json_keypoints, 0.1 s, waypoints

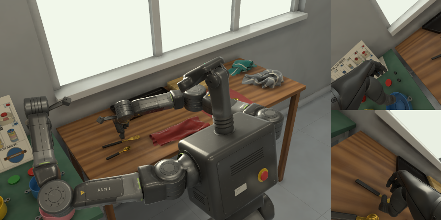R 602 151 42, 0 0 -100, 98 -20 0, 13, tips 18 27 106, 18 67 108, 6 43 74, -10 40 66, -22 39 59. L 546 463 222, 1 0 -100, -100 0 -1, 72, tips 15 -3 125, 21 -90 126, 4 -91 125, -13 -91 122, -28 -93 108. Base. Camera -510 584 937, 71 -44 -55, -56 -83 -6
{"right": {"points": [602.2, 151.3, 161.7, 585.9, 154.5, 41.8, 617.9, 148.0, 41.7], "thumb": [17.7, 27.2, 106.4], "index": [17.6, 66.6, 108.1], "middle": [6.4, 43.2, 73.8], "ring": [-9.8, 40.2, 65.7], "little": [-21.7, 39.5, 59.5]}, "left": {"points": [544.9, 463.6, 342.0, 499.7, 463.5, 221.7, 591.7, 463.5, 222.3], "thumb": [14.8, -3.5, 124.8], "index": [21.3, -90.5, 125.8], "middle": [3.7, -90.5, 125.3], "ring": [-12.9, -91.1, 121.8], "little": [-27.9, -92.8, 108.0]}, "base": [0.0, 0.0, 0.000]}

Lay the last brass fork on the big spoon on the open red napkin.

{"right": {"points": [602.0, 157.5, 157.6, 586.7, 161.0, 37.6, 617.8, 154.7, 37.7], "thumb": [17.6, 27.2, 106.4], "index": [17.6, 66.7, 108.1], "middle": [6.4, 43.4, 73.5], "ring": [-9.8, 40.2, 65.8], "little": [-21.6, 39.4, 59.6]}, "left": {"points": [545.0, 463.8, 342.5, 499.5, 462.5, 222.2, 591.6, 462.4, 222.7], "index": [21.3, -90.7, 125.8], "middle": [3.7, -90.7, 125.3], "ring": [-12.9, -91.3, 121.8], "little": [-27.5, -92.0, 108.2]}, "base": [-0.4, -0.5, 0.000]}
